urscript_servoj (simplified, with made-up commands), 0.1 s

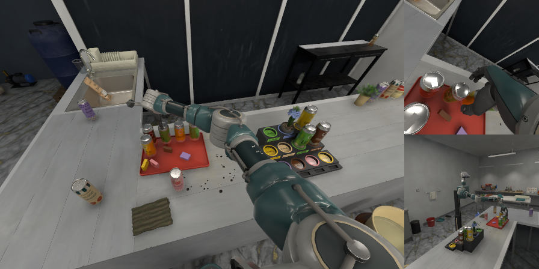R joints 73 19 -77 51 38 -70 69, 760 -149 181, -1 0 -100, 86 -50 0, 69, tips 15 4 124, 24 89 125, 7 89 125, -10 40 66, -21 39 60. Torso joints 896. Base. Head -28 46. Camera 127 -40 718, 61 -32 -72, -47 -88 0
servoj([1.2788, 0.3260, -1.3374, 0.8935, 0.6694, -1.2261, 1.1993])
rq_move(70)
set_thumb([0.015, 0.004, 0.124])
set_index([0.024, 0.089, 0.125])
set_middle([0.007, 0.089, 0.125])
set_ring([-0.010, 0.040, 0.066])
set_little([-0.021, 0.039, 0.060])
set_torso([0.896])
set_base([0.000, 0.000, 0.0000])
set_head([-0.4883, 0.8030])

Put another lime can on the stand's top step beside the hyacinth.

servoj([1.2742, 0.2881, -1.3364, 0.8279, 0.6606, -1.1920, 1.1931])
rq_move(71)
set_ring([-0.010, 0.040, 0.065])
set_head([-0.4906, 0.8034])
